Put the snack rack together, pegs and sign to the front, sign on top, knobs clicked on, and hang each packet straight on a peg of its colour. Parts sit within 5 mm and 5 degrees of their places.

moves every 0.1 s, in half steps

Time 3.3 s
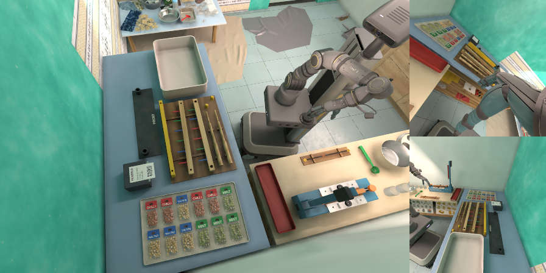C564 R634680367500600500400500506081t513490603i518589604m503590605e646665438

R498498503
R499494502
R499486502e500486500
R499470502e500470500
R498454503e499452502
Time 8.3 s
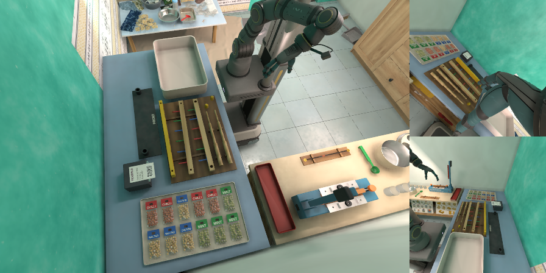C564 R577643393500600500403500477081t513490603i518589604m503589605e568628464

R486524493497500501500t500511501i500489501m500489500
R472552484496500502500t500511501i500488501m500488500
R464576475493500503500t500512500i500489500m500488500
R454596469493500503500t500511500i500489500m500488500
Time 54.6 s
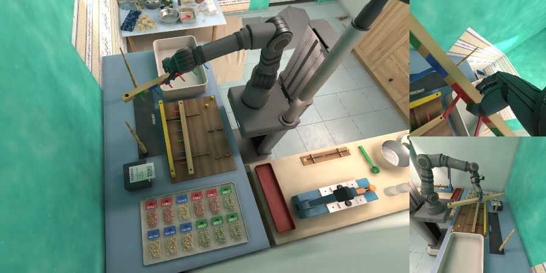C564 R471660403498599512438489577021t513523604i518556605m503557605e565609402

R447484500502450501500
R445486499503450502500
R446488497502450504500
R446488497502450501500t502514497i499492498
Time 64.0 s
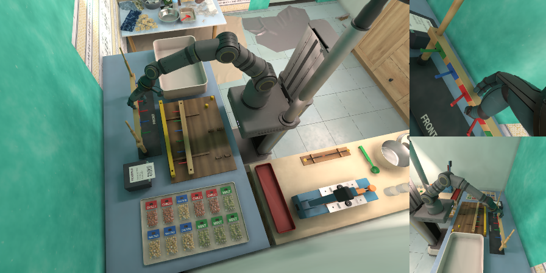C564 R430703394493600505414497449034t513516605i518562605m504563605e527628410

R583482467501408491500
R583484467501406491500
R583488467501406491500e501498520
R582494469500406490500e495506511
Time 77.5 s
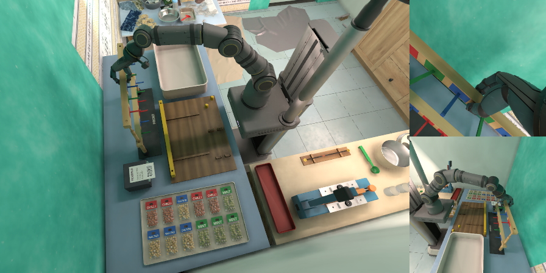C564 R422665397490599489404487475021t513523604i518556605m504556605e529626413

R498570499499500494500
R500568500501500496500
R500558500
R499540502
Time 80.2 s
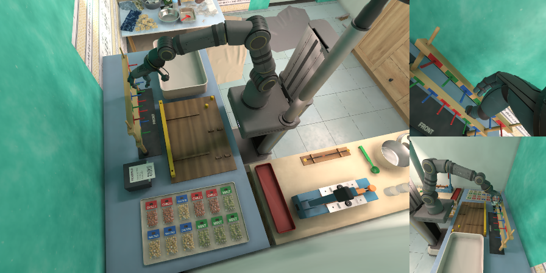C564 R443665392484599505402485485032t512517604i518562605m504562605e552611408

R602480470519514508500
R588500470513512506500
R572518469509508504500
R556540468
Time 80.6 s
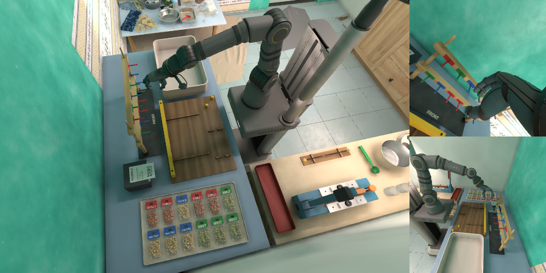C564 R458664388481597514402482491032t512517604i518562605m503562605e566608411

R541560468501500498500
R524584468495496497500
R510600468490492493500
R497616469487490491500
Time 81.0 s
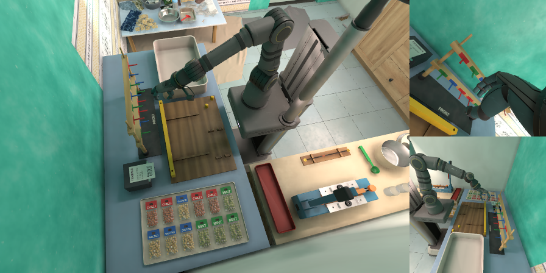C564 R463675383482597513402483490032t512517604i518562605m503562605e566608411

R490626469484488492500
R487630469484488492500
R487632469482488490500
R487632469482488490500
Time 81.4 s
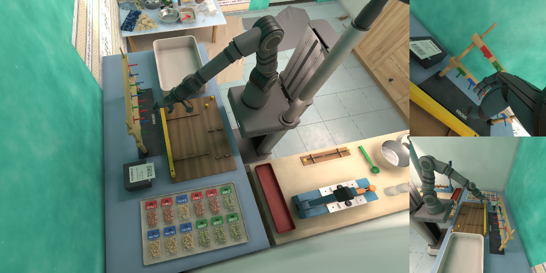C564 R462695377486599503402487485032t512517604i518562605m503562605e557611403

R487632469482486490500
R486628471483486493500
R486618474483488493500
R490594479487492494500
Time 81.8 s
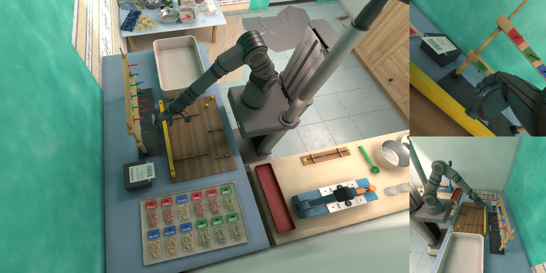C564 R460716372491599493403490479032t512517604i518562605m503562605e544618395

R493566486491494496500
R496536492
R498518496
hold
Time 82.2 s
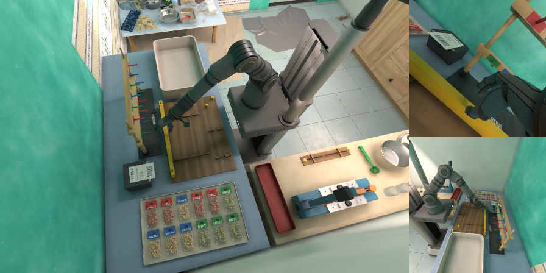C564 R459725369493599489403491477032t512517604i518562605m503562605e539623392

hold
hold
R499506502
R501516503
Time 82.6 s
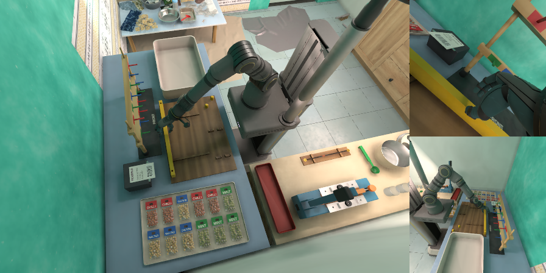C564 R459726369493599489403491477032t512517604i518562605m503562605e539623391

R501532503
R501544503
R499548502
R499544502
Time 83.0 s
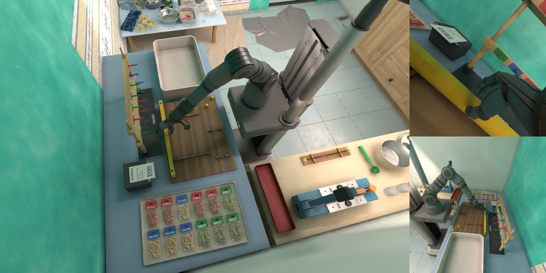C564 R459732370493599489403491477032t512517604i518562605m503562605e537627387

R499534502
R499524502
R499512502
hold
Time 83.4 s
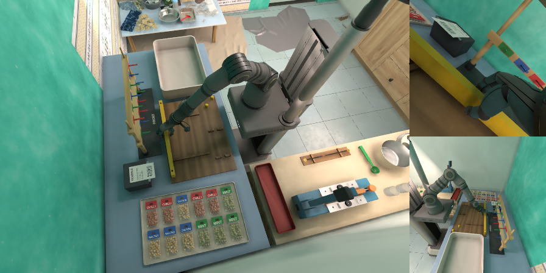C564 R459736370493599489403491477032t512517604i518562605m503562605e535630385

hold
Rt500502500i500497500m500498500
Rt500504500i500495500m500495500
Ri500495500
Rt500503500i500495500m500495500
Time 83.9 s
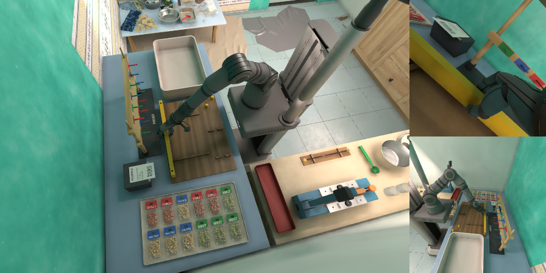C564 R459736370493599489403491477024t512520604i518557605m504557605e535631385

Rt500503500i500495500m500495500
Ri500495500m500495500
Rt500503500i500495500m500495500
Rt500503500i500494500m500495500
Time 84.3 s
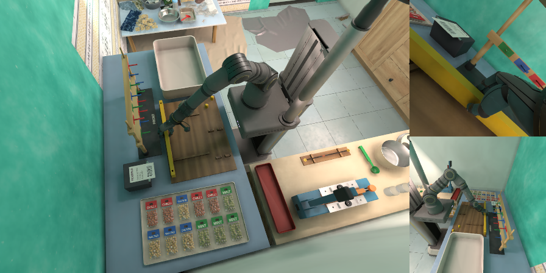C564 R459736370493599489403491477016t513523604i518552606m504552605e535630385

Rt500503501i500500499m500495500
Rt501506499i500495498m500499499
Rt502515495i499491496m500497497
Rt502521492i499486495m500494496
hold
Ri499485495m500492497
Rt502519493
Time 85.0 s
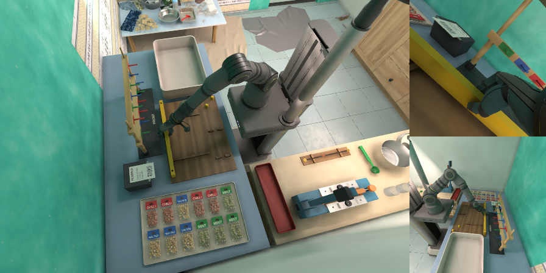C564 R459736370493599489403491477013t512525604i517550605m503550605e535631385

hold
hold
R499490502
R499478502
R501454503
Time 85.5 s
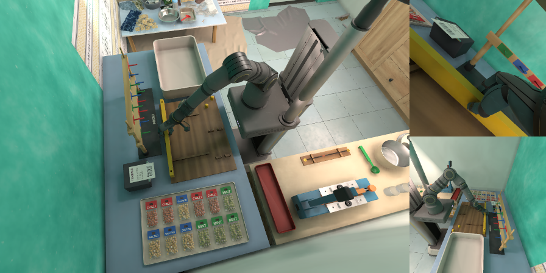C564 R459735370493599489403491477013t512524604i516550605m503550605e535630385

R503436502
R519430503t502521493m501494498
R537438506
R568460510
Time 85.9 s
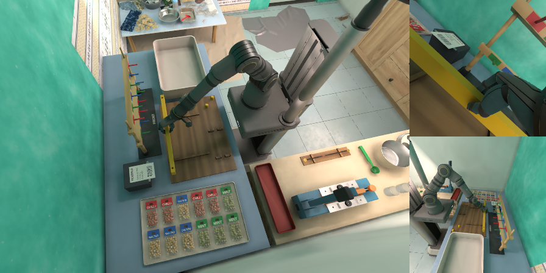C564 R463725370493599489403490477013t512525604i516550605m503550605e540623391

R592484514
R605506516
R601522515e551486474
R575538515e526506465
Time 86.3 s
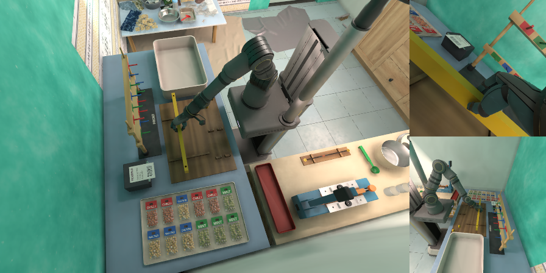C564 R478725372493599489403490477013t512525604i516550605m503550605e550617389

R545548509
R520548506501500498500
R508538503
R502522501
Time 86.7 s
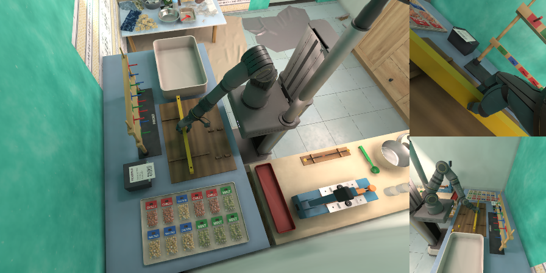C564 R483733373493599489403491477013t512525604i516550605m503550605e550621383

Rt501520492i501486494
hold
hold
hold
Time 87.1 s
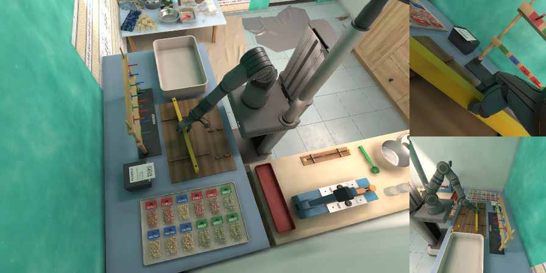C564 R482733373493599489403491477013t511524604i518549605m503550606e549622382

R499506502i499488495
R499510502
R499516502
R500516500t502516495i499491496m500495497
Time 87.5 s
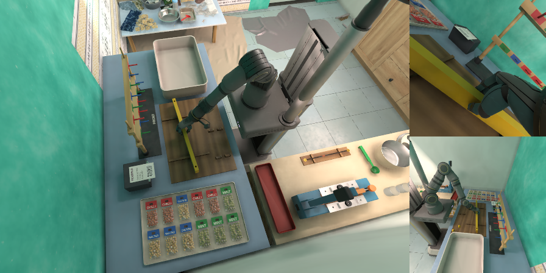C564 R482735373493599489403491477013t511524604i518549605m503550606e548623381

Rt501505499i500497499m500498499
Rt500499500i500501500m500501500
Rt500499500m500501500
Rt500499500i500502500m500502500
Rt500498500i500502500m500502500
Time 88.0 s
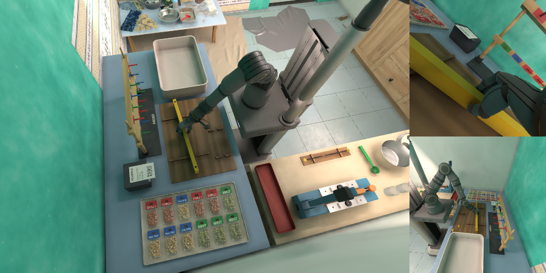C564 R483736373493599489403491477017t511522604i518551605m503553605e548624380

Rt500495500i500507500m500507500
Rt501493500i500510500m500509500
Rt502496500
hold
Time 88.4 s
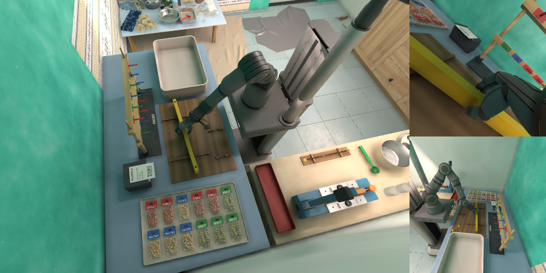C564 R483736373493599489403491477032t512516604i518561605m503561605e548624380

hold
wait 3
R499488502
R499476502
R499454502500506500500
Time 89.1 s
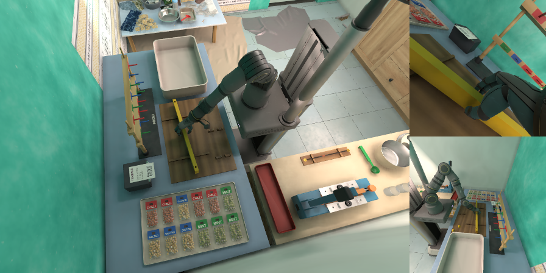C564 R482735373493599489403491477033t512516604i518561605m503562606e548623381

R501444503500514500500
R501448503499532497500
R498464506499554494500
R498480506499572494500
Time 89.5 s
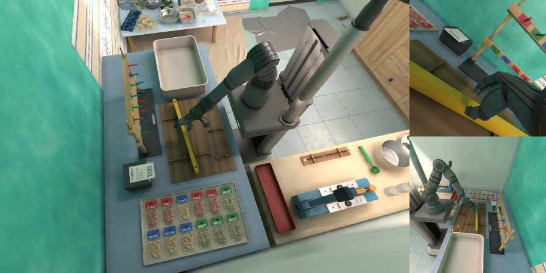C564 R482727374493599490401492491033t512516604i518561605m503562606e555618384

R498488503499582494500
R499490502498586496500
R497490501498588496500e580582397
R497492501498590496500e565590408
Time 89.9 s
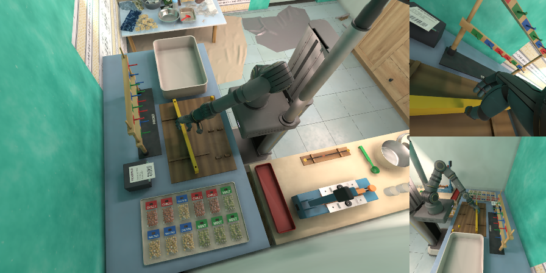C564 R482726375493599493407496536033t512516604i518561605m503562606e568627369

R496492502499590497500
R498494503501590496500
R498496503501590496500
R499498504501590496500
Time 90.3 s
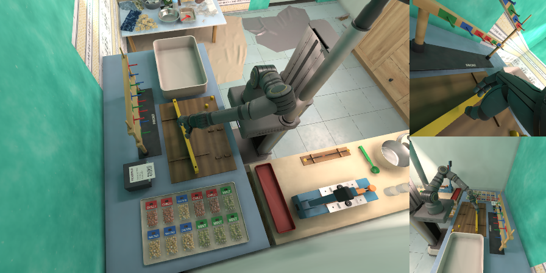C564 R482725375492600496436498577033t512516604i518561605m503562606e573641358

R499498504501590496500
R501498503502590494500
R500498500501590496500
R500500500502588497500
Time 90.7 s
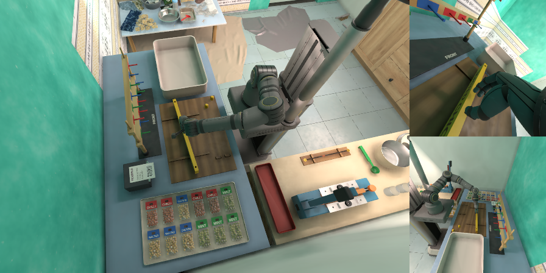C564 R482724375493600500481499598033t512516604i518561605m503562606e566651354

R500500500504588498500
R500502500505588496500
R501502498505590496500
R502502497504590498500
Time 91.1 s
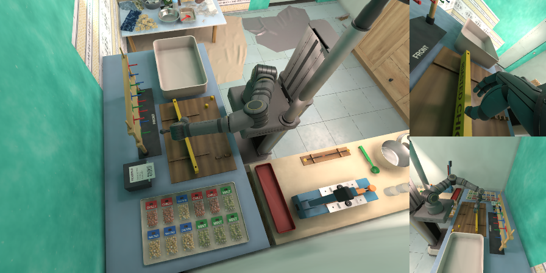C564 R482725375496600505530496595033t512516604i518561605m503562606e554657355

R502502497504590498500
R502502497504590498500
R501502496505588496500
R499502497507586497500
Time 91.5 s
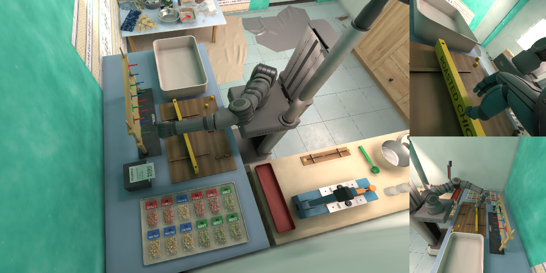C564 R483725374500600509572494569033t512516604i518561605m503562606e541661360

R499502497506580499500e440520539
R501502498504566498500
R501500498503546499500
R500500500501528498500
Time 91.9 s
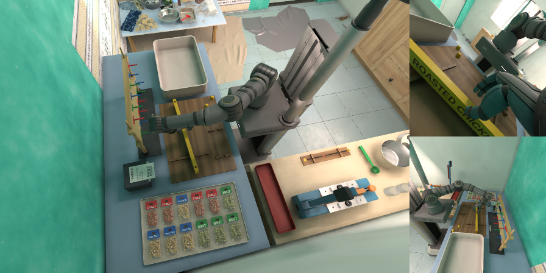C564 R483726373505599511593491536033t512516604i518561605m503562606e533664366

hold
hold
hold
hold
R502508501
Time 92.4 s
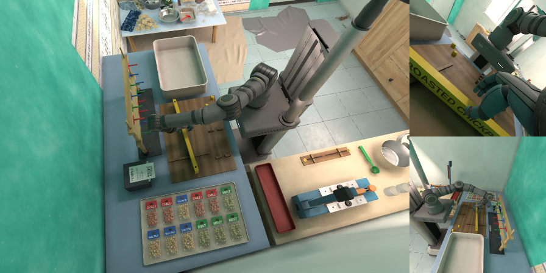C564 R483726373506599511595491531033t512516604i518561605m503562606e531664367

R502518501
R502532501
R502542501
R502546501499500502500
